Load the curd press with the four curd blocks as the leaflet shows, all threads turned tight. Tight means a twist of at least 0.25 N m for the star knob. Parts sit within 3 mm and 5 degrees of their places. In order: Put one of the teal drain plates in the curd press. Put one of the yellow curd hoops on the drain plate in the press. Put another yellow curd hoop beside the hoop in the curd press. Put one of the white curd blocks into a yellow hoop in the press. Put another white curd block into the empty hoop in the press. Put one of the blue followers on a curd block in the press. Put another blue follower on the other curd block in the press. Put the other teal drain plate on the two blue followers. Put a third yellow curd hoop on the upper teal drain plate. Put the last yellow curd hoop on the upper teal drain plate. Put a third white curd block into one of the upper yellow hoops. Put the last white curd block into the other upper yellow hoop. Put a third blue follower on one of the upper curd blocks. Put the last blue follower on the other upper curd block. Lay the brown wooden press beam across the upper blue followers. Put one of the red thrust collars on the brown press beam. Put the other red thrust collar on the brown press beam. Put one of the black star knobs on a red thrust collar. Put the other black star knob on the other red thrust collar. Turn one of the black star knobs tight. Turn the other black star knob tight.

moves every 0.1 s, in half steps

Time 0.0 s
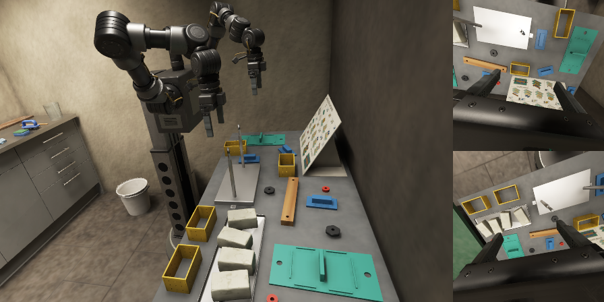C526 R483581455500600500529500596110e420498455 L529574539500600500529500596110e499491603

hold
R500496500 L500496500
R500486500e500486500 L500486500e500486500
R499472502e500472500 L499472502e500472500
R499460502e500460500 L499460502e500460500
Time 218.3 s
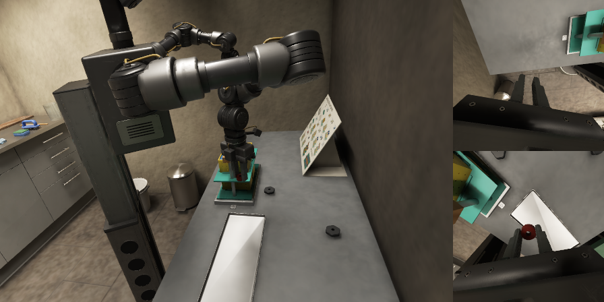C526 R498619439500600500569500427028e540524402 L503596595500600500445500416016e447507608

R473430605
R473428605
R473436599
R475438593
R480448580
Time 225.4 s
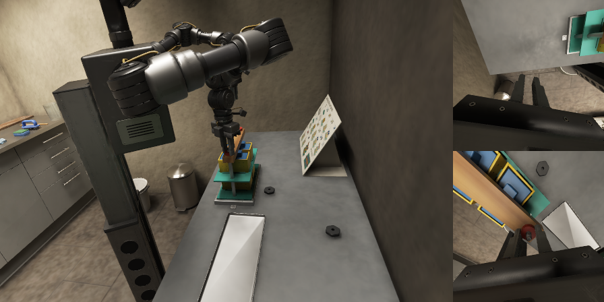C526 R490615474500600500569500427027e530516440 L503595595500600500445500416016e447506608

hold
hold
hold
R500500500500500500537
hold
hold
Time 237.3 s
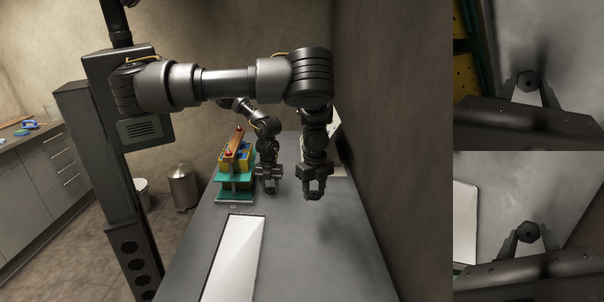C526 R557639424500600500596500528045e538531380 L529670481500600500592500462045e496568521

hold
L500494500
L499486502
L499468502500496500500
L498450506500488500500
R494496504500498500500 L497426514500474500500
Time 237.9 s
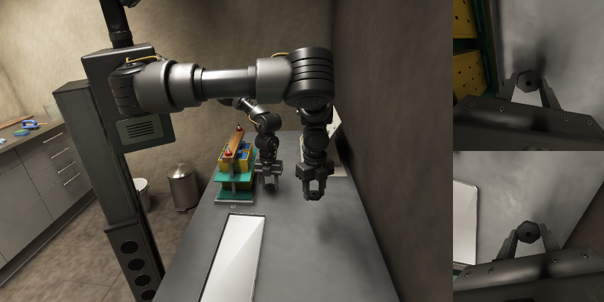C526 R557639424500600500596500528045e538531380 L529664481500600500594500465045e497565524

R488490511500494500500e499504496 L496408526500460500500e517450556
R474480521500486500500e499504496 L493396540499446502500e518430567
R460470533500476500500 L490390554499436502500e518408571
R442456548500460500500 L486392561499430502500e515396570
R427446560500446500500 L480398565499426502500e506392570
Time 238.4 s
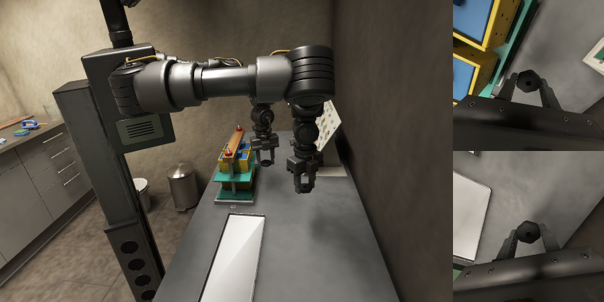C526 R549633431500600500590500545045e539529382 L527638492501600500599499513045e501545542

R416440569500434500500 L475406568499424502500e496396568
R411438571500428500500 L474412571499424502500e487402571
R411438571499424502500 L471416575499426502500e477410575
R414442568499422502500 L466418577501426503500e470414572
R416442567499422502500 L461418580501426503500e460420575
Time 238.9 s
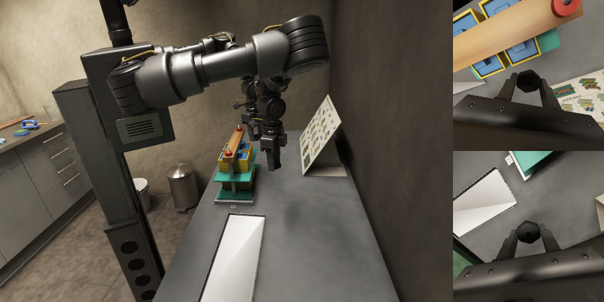C526 R527617449500600500544500590045e539516398 L520615510501600500570499571045e497521561

R415442566500422500500 L454422582499428502500e449434582
R414438568500422500500 L453424577499436502500e445428577
R411438570500424500500 L453434571499446502500e444434566
R414440568499430502500e465440594 L462446557499458502500
R420446562499440502500e458442587 L475460544499472502500
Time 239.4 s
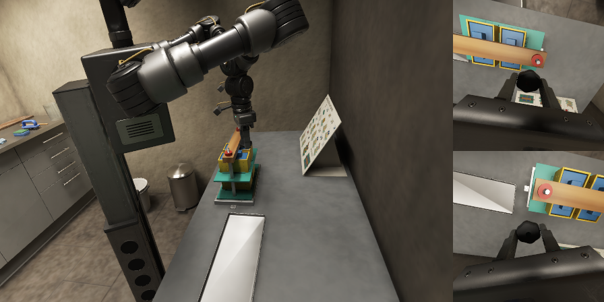C526 R505602466500600500477500597045e533502422 L508598529500600500524500597045e483504579

R434456552500456500500 L487474527502484501500
R449466540502468501500 L495486515502492501500
R469478523501482503500 L501494504
R484488511499490502500 L503496499
hold
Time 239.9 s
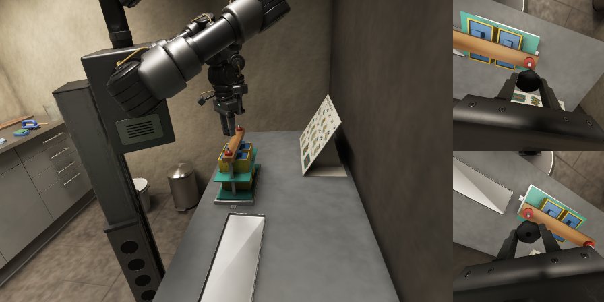C526 R493594475500600500452500588045e527494434 L507594533500600500516500599045e480502582

R499498502
hold
hold
hold
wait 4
R499500497
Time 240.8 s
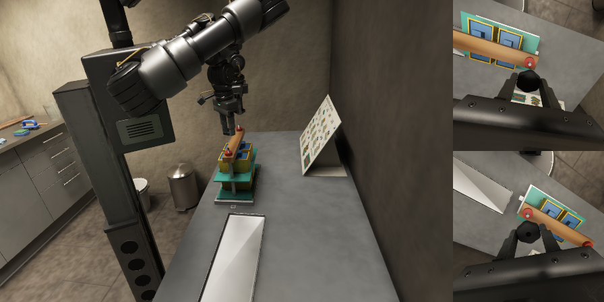C526 R493594475500600499452500588045e526494434 L507594533500600500517500599045e480502582

hold
hold
R500500500
L498500499
R498506499 L496506501
R494512498 L493512502
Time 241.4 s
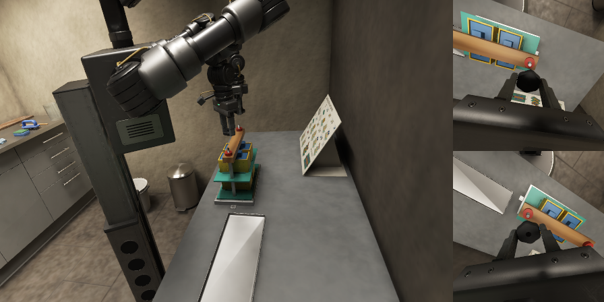C526 R492594475500600499452500588045e526494434 L506594533500600500517500599045e480502582

R491526495 L489526503
R488538492 L487538502
R488548492 L487548502
R491548495 L491548501
R494536498 L494538500
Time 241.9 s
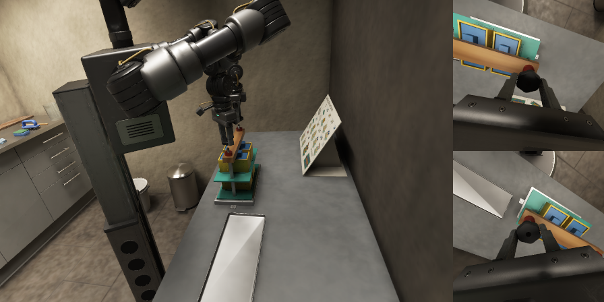C526 R490604474500600499452500588045e528503438 L504604533500600500517500599045e481510584

R498524499 L498526499
R498514499 L500512500
R499508497 L498506499
hold
R501500498500500500500
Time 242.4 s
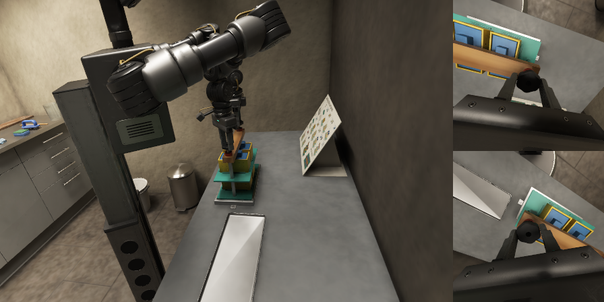C526 R490608474500600500452500588045e528506439 L503608534500600500517500599045e482513584

L501500498
hold
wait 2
R501506498 L500504500
R501510498 L500510500
R500512500 L500512500
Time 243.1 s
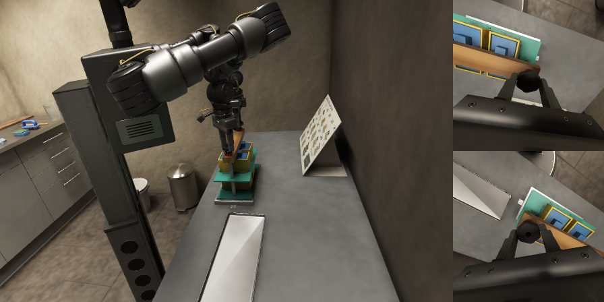C526 R490609474500600500452500588045e529507439 L503609534500600500516500599045e482514584

R500508500 L501508498
R501504498
R501502498500502500500
R501502498500512500500 L501502498500510500500e500496500
R501502498500528500500 L501502498500528500500e501494498
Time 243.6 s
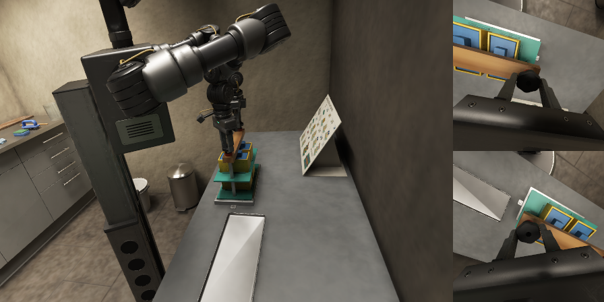C526 R490610474500600500457500590045e529508440 L503610534500600500521500598045e482514583

R501502498500562500500e500498500 L501502498500564500500
R501502498500596500500 L501502498500596500500
R501502498500614500500 L501502498500614500500
R501502498500618500500 L501502498500618500500e501490496
R501502498500618500500 L499502497500620500500
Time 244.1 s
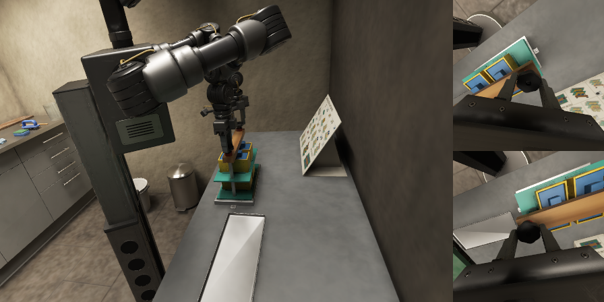C526 R490610474500600500542500591045e529509439 L503610534500600500589500545045e482512583

R501502496500618500500 L499502497500620500500
R501502496500618500500e500504500 L499502497500618500500e501492496
R501502496500618500500 L499502497500618500500
R501502496500618500500 L499502497500620500500
R501502496500618500500 L499502497500618500500e503492492
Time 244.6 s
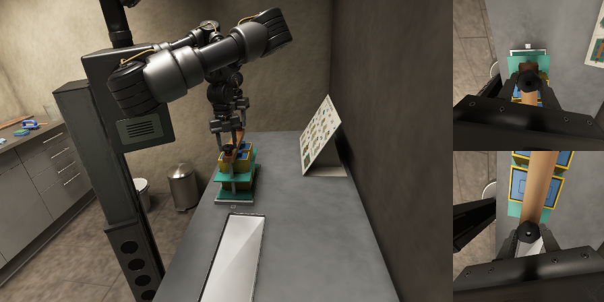C526 R490610474500600500600500509045e530511439 L503610534500600500583500444045e483510582

R501502496500620500500 L499502497500620500500
R501502496500618500500 L499502497500620500500
R499502496500618500500e500504500 L499502497500618500500e502490494
R499502496500618500500 L499502497500618500500
R499502496500620500500 L499502497500618500500
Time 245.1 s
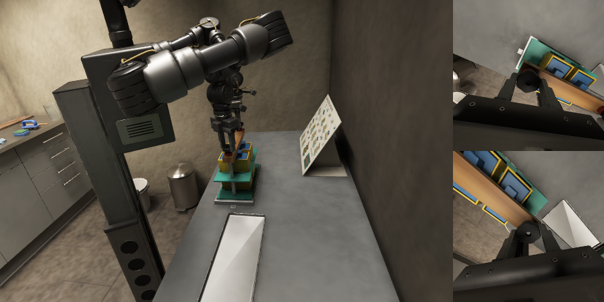C526 R490610474500600500557500418045e530512439 L503610534500600500491500400045e483507580

R499502497500618500500 L498500499500618500500e500490494
R499502497500618500500 L498500499500618500500
R499502497500620500500e503504499 L498500499500620500500
R499502497500618500500 L498500499500618500500
R499500497500620500500 L498500499500618500500
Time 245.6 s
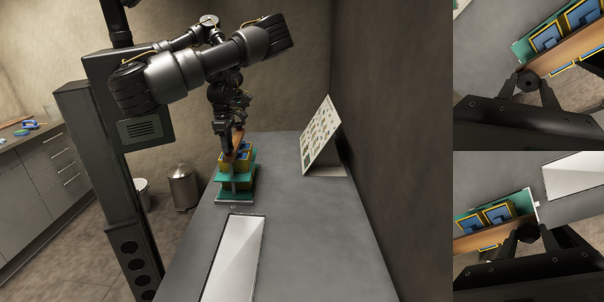C526 R490610474500600500458500409045e530514438 L503610534500600500409500458045e483505579

R499500497502620501500 L498500499500620500500e503490492
R499500497502620501500 L498500499500620500500e500500500
R499500497500618500500 L498500499500618500500
R501500498500618500500e501502498 L500500500500618500500
R501500498500618500500 L500500500500618500500
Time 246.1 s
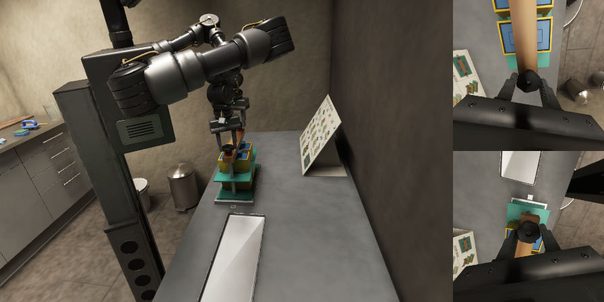C526 R490610474500600500400500491045e531515438 L503610534500600500419500558045e483504579

R501500498500610500500 L500500500500610500500
R501500498500572500500 L500500500500572500500
R501500498500528500500 L500500500500528500500
hold
hold
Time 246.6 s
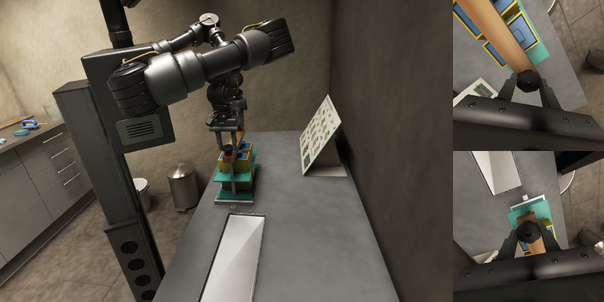C526 R490610474500600500406500533045e531516437 L503610534500600500450500587045e484504578

R501500498500490500513 L500500500500490500513
R501500498500472500500 L500500500500472500500
R501500498500436500500e497492503 L500500500500438500500
R500500500500404500500 L501500498500404500500
R499500502500388500500 L499500497500388500500
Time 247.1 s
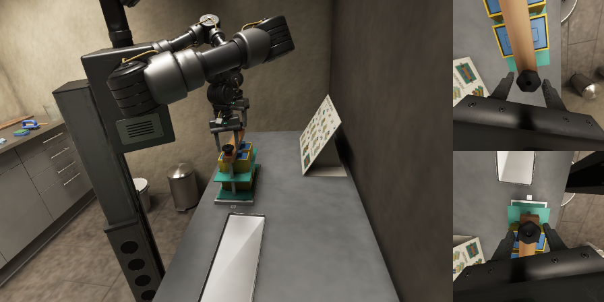C526 R490610474500600500401500483058e531515438 L503610533500600500414500552058e483505579

R499500502500384500500 L498500499500384500500
R500500500500382500500 L500500500500384500500
R500500500500384500500e497490501 L500500500500384500500e498506506
R500500500500384500500 L500500500500384500500
R498498499500384500500 L500500500500384500500
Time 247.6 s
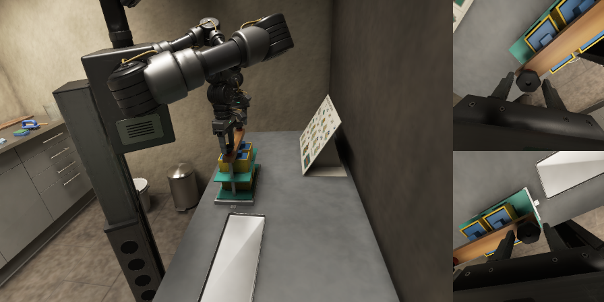C526 R490610474500600500465500406058e530514438 L503610534500600500412499452058e483508581

R498500499500384500500 L500500500500384500500
R500500500500384500500 L500500500500386500500e500504500
R500500500500384500500 L500500500500384500500
R501500498502384501500e499490497 L499500497500384500500
R501500498502384501500 L499500497502386501500
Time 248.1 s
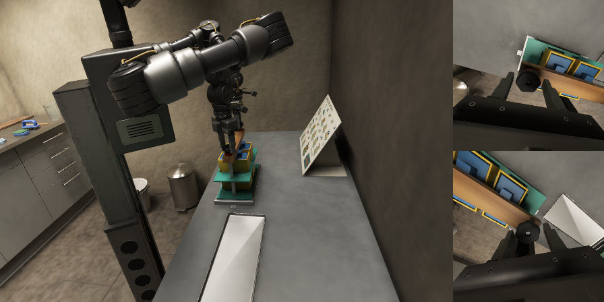C526 R490610474500600500563500423058e530513438 L503610533500600499497499400058e482510582

R500500500500384500500 L500500500502384501500
R500500500500386500500 L500500500500384500500e499506504
R500500500500384500500 L500500500500384500500
R500498500500384500500e497490503 L500498500500384500500
R500500500501384498500 L500498500500386500500
